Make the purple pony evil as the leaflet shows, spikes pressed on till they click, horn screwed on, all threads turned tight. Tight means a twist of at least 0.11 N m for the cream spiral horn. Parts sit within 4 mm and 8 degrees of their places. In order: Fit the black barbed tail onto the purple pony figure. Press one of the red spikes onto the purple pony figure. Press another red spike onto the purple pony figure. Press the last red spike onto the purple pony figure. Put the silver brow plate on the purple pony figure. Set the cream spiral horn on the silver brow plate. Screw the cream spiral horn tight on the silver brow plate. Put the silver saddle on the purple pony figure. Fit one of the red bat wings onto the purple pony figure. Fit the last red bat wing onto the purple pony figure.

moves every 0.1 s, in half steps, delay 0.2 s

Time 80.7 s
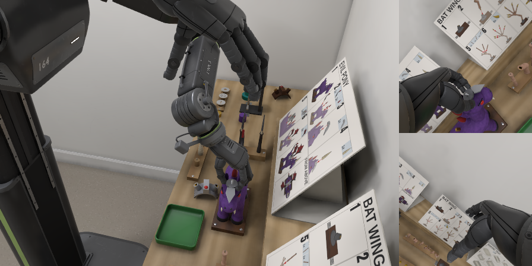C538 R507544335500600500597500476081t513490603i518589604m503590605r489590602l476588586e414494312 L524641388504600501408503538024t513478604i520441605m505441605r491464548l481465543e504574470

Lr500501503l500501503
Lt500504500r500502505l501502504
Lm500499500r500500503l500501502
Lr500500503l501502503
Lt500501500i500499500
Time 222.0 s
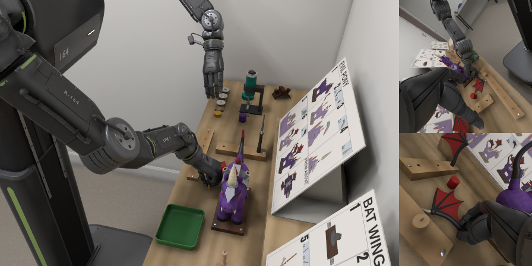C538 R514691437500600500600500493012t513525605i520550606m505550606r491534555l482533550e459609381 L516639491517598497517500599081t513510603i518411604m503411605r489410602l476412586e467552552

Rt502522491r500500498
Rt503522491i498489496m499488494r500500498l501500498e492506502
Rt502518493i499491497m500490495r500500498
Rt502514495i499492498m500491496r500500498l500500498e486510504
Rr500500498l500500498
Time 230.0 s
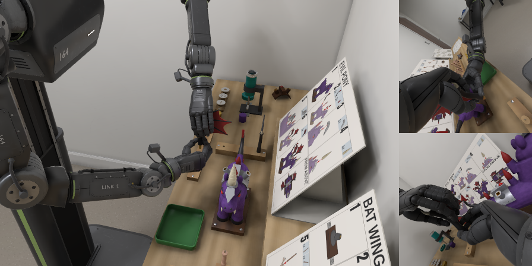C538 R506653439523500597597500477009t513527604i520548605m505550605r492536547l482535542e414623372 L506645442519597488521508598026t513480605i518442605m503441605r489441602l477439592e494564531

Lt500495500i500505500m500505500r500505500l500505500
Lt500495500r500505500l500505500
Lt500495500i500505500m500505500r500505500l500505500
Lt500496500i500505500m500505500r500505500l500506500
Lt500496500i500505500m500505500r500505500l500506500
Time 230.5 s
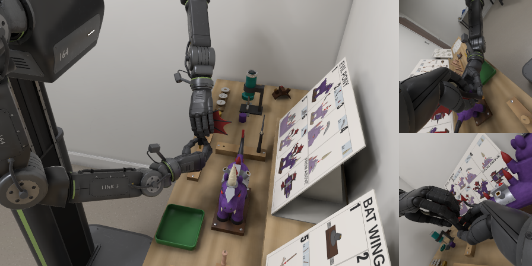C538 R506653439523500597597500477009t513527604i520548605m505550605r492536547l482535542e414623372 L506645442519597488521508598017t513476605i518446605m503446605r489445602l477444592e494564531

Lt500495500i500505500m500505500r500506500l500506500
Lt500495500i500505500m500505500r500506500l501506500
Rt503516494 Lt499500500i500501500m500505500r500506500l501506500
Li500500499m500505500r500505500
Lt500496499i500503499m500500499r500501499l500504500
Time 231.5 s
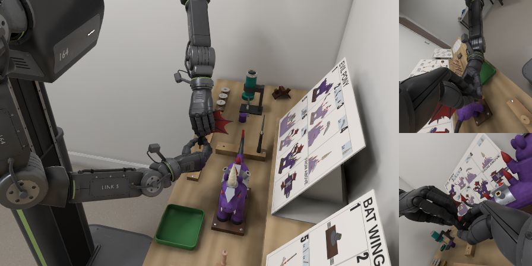C538 R506653440523500597597500477009t514528604i520549605m505550605r492536547l482535542e414623372 L507645442519597488521508598004t513470605i518452606m503454605r489456602l477457592e494564531

Li499515494r501503499
Ll500501500
hold
L498500499
hold
Rt501515495i498492497m500491496
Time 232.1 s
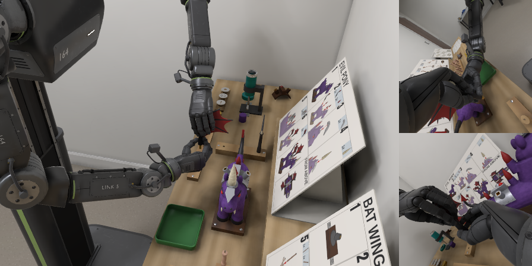C538 R506653439523500597597500477009t514528604i520549605m505550605r492536547l482535542e414623372 L506645442519597488521508597002t513469604i520454605m503454605r490457602l477458592e494564531

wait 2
Rt501508498i499496499m499495498
Rt501500500i501500500m499500500
Rt500499500i501501500m500501500
Rt500499500i501502500m500502500
Rt500498500i500502500
Rt500497500i500503500m500502500
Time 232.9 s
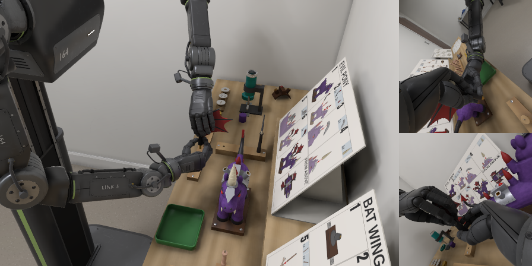C538 R506653439523500597597500477012t513526604i520551605m505552606r492536547l482535542e414623372 L506645442519597488521508598002t513468604i520453606m503454605r490457602l477458592e494564531

Rt500492500i500510499m500508499r500499503l500499503
Ri500511499
Ri500508500r500499506l500499505
Ri500502500r500499504l500499503 Lt502480492i497514494
R496500491r500500503
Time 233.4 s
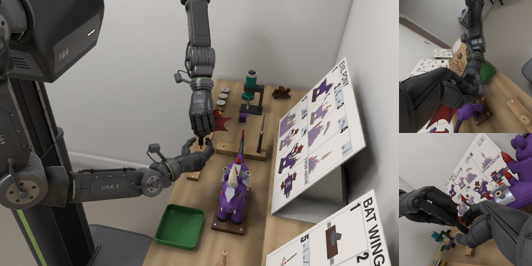C538 R506653440523500597597500477028t513519604i520561605m505559605r492535550l482534545e414624372 L507645442519597488521508598001t513468604i520453606m503454605r490457602l477458592e494564530

R492500479i500498500r500499503l501499503
R486498456
R481498427498500499500 Lt502482492i496514494r500502499
R474492403491500498500
R469484392478498495500 Lt501481491i496510495m500506497
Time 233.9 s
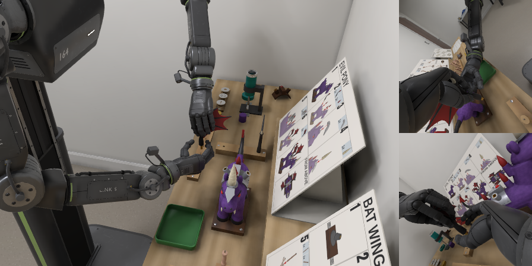C538 R505653436523500597597500477030t513518604i520561605m505561605r492534555l482532550e413623370 L507645442519597488521508598000t514467604i521455605m503454605r490458602l477458592e494564530

R468476393467496492500
R468468401458494490500
R470466409454494489500
R471464413451496488500
R471466415449496489500
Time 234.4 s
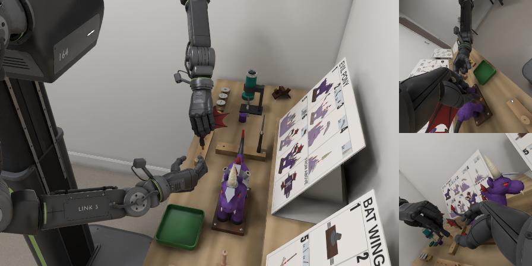C538 R500650416522517596598493479030t513518604i520560605m505561605r492534555l482532550e407618351 L506645441519597488521508598000t514466604i518452606m502454605r490459601l477458592e494564530

R471466415449496489500
R471466415449494489500
R469466415451494488500
R470466417451494488500
R470466417449494489500
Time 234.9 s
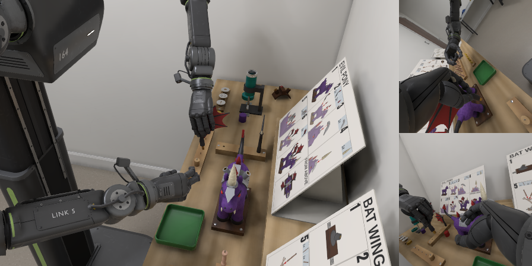C538 R495645400522545587597481486030t513518604i520560605m505561605r492534555l482532550e404605329 L506645441519597488521508598000t514466604i518452606m502454605r490459601l477458592e494564530

R470466419449494489500
R470468419450496490500
R470468419450496490500e499394440
R470468417450496490500e497392449
R470468417449494489500e495394458
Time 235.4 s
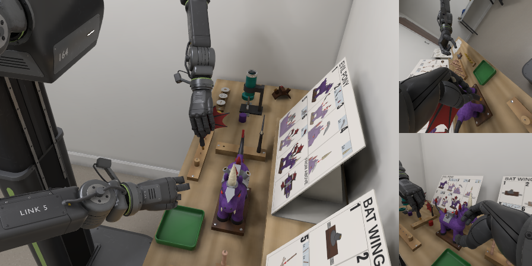C538 R489639381524572565595470499030t513518604i520560605m505561605r492534555l482532550e402586313 L506645441519597488521508598000t514466604i518452606m502454605r490459601l477458592e494564530

R470468419449494489500
R470470419449494489500
R468470419450496490500
R469472421452496490500
R472472427454496489500
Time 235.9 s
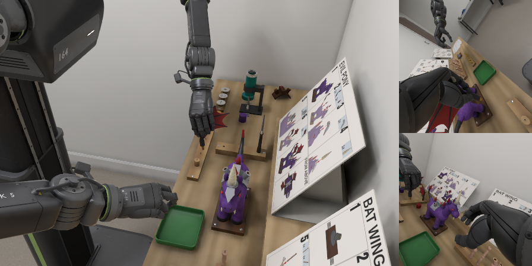C538 R484634366527587541593465512030t513518604i520560605m505561605r492534555l482532550e401566305 L506645441519597488521508598000t514466604i518452606m502454605r490459601l477458592e494564530

R475476436459496492500
R481482453469498494500
R486488471481498497500
R492494484
hold
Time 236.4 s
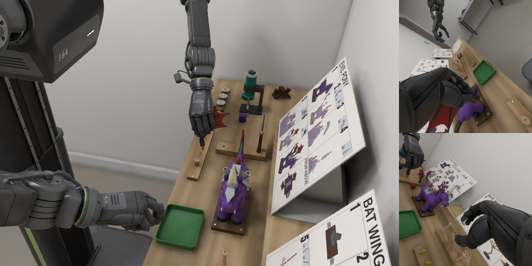C538 R479629350532594513590465525030t513518604i520560605m505561605r492534555l482532550e400548302 L506645441519597488521508598000t514466604i518452606m502454605r490459601l477458592e494564530

hold
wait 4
R499498502
hold
hold
R499500502
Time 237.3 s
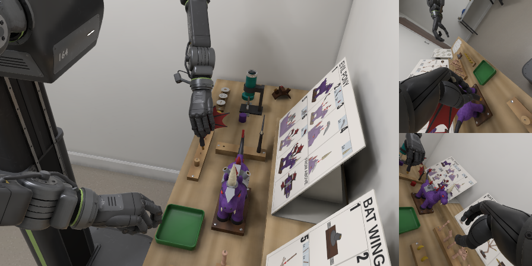C538 R478629349533594510590466527030t513518604i520560605m505561605r492534555l482532550e400546302 L506645441519597488521508598000t514466604i518452606m502454605r490459601l477458592e494564530

hold
hold
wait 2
Le507492494
Le514482490
L498498499
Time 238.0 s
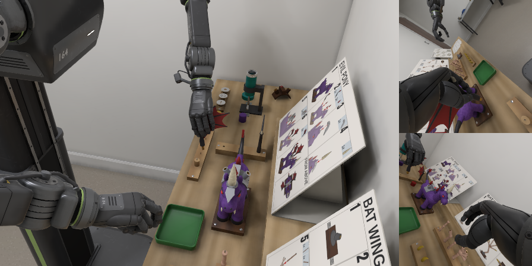C538 R479629349533594510590466527030t513518604i520560605m505561605r492534555l482532550e400546302 L506645441519597488521508598000t514466604i518452606m502454605r490459601l477458592e494564530

L498494494497498503500
L500484484491496506500
L505470465482492511500e506500492
L510458450475488515500e506506490
L517448440469484516500e509506487
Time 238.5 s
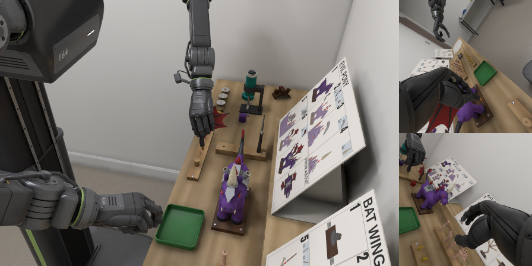C538 R479629349533594510590466527030t513518604i520560605m505561605r492534555l482532550e400546302 L506645440518597487520510598000t514466604i518452606m502454605r490459601l477458592e496562529

L527442437467480517500e512502484
L535440437467476517500e517496479
L541440437467474515500e533476467
L551442443469470514500e545444451
L559444449472466512500e542444454
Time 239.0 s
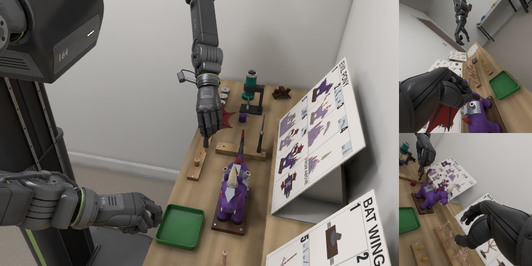C538 R479629349533594510590466527030t513518604i520560605m505561605r492534555l482532550e400546302 L510635429510595470507529595000t514466604i518452606m502454605r490459601l477458592e498563527

L570446459478462510500e532456458
L575450464482458509500e524470465
L577456471486454510500e525464460
L581460479488452509500e524462458
L583466484494450510500e524456458
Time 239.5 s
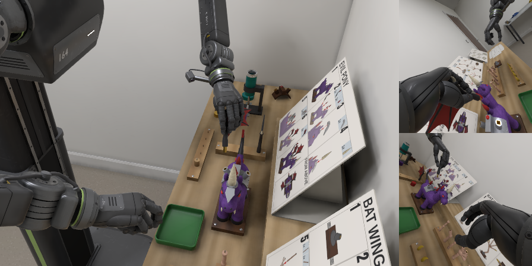C538 R479629349533594510590466527030t513518604i520560605m505561605r492534555l482532550e400546302 L522624418510589455483546587000t514466604i518452606m502454605r490459601l477458592e504554519

L580472491499450511500e522460457
Re499502498 L576480499506450513500t500483492e518460458
L570486506508452516500e516462459
L561496513513454519500e514462459
L550500518518456520500t501482492e513462457
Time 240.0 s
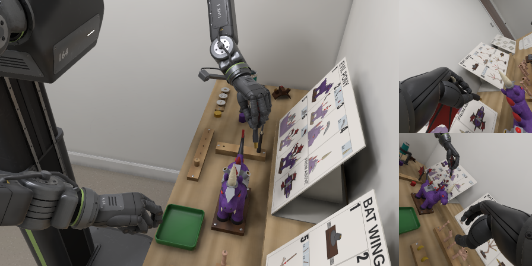C538 R479629349533594510590466527030t513518604i520560605m505561605r492534555l482532550e400546302 L537618414518588456455547576000t514466604i518452606m502454605r490459601l477458592e509546511

L539506521523460523500e512458458
L527508524526462526500e510452452
L515512525528468528500e508454452
L505512526529470532500e506452451
L493510527530474534500e504452451
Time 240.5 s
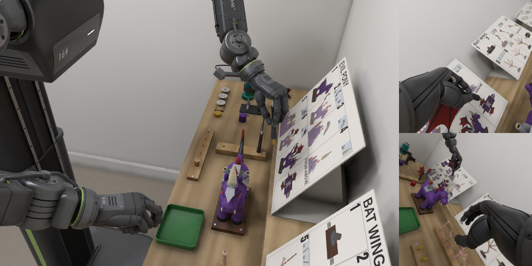C538 R479629349533594510590466527030t513518604i520560605m505561605r492534555l482532550e400546302 L549618418516595472427530561000t514466604i518452606m502454605r490459601l477458592e511539503

L482510525531478537500e502454452
L471506522529484540500e499458459
L463504516528488542500e500470461
L466508505526496543500e504490460
L474518488521502542500e510520460
